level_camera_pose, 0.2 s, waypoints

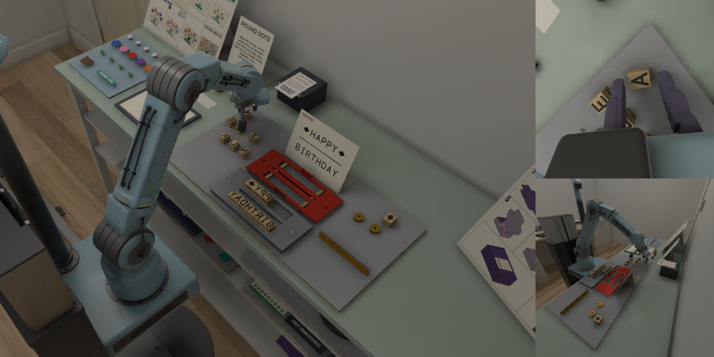R -78 1037 1229, -9 90 43, 98 -1 21, 34. Camera 1087, 0 74 67, 100 0 0
R481759557491590543598499521034

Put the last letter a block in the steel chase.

R481756556493592538598499521034
